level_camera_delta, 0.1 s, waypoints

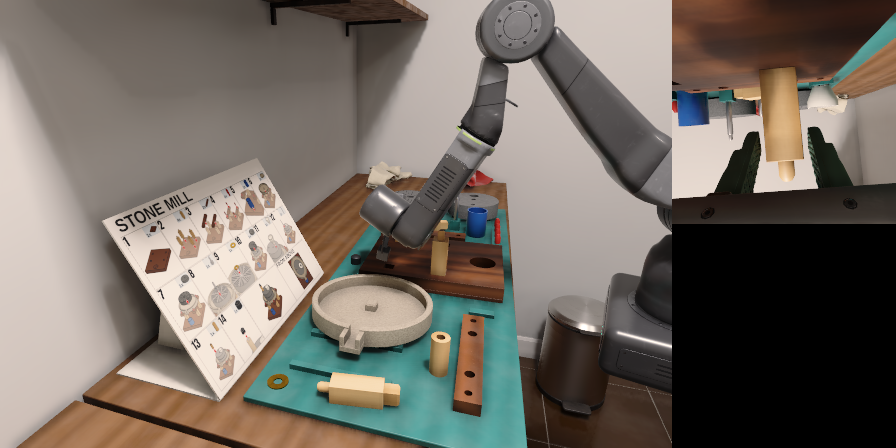R 152 348 969, 29 39 87, -95 -1 32, 40. Camera 1258, -1 35 94, 100 2 0

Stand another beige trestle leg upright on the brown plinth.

R500450500500500500500
